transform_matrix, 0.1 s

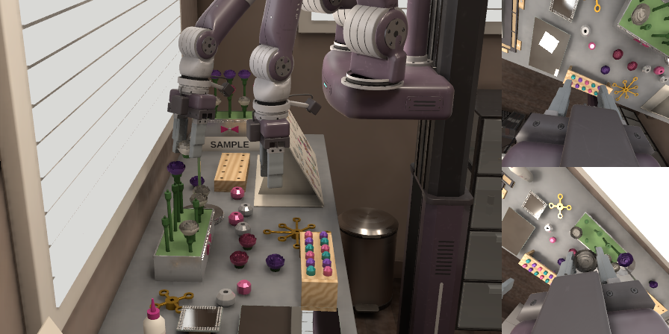R 451 246 281, 12 15 -98, 79 -62 0, 40. L 269 360 269, -1 -1 -100, 25 -97 1, 51. Base. Camera 249 1563 741, 5 -93 -35, -100 -5 0
right matrix: 0.605 0.788 0.117 0.451 0.773 -0.616 0.151 0.246 0.191 0.000 -0.982 0.281; gripper: 0.040
left matrix: 0.967 0.253 -0.006 0.269 0.253 -0.967 -0.007 0.360 -0.008 0.005 -1.000 0.269; gripper: 0.051
base: 0.000 0.000 0.000

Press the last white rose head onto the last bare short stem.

right matrix: 0.604 0.788 0.123 0.451 0.771 -0.616 0.159 0.248 0.201 -0.001 -0.980 0.224; gripper: 0.030
left matrix: 0.967 0.253 -0.006 0.269 0.253 -0.967 -0.008 0.359 -0.008 0.006 -1.000 0.269
